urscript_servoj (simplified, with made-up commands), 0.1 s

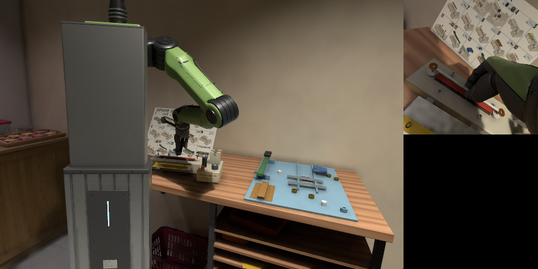R joints -52 35 143 -57 47, 225 -230 909, -2 10 -99, 98 -20 -4, 2, tips 15 39 124, 24 57 125, 7 55 125, -10 40 63. Torso joints 804. Base. Camera -941 -207 1235, 97 -11 -20, -11 -99 4
servoj([-0.9051, 0.6066, 2.5034, -0.9977, 0.8241])
rq_move(249)
set_thumb([0.015, 0.039, 0.124])
set_index([0.024, 0.057, 0.125])
set_middle([0.007, 0.055, 0.125])
set_ring([-0.010, 0.040, 0.063])
set_torso([0.804])
set_base([0.000, 0.000, 0.0000])

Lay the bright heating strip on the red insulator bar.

servoj([-0.8824, 0.5656, 2.5018, -1.0392, 0.7684])
rq_move(255)
set_thumb([0.015, 0.043, 0.123])
set_index([0.023, 0.056, 0.125])
set_middle([0.007, 0.054, 0.125])
set_ring([-0.010, 0.040, 0.064])
set_base([0.000, 0.000, 0.0001])
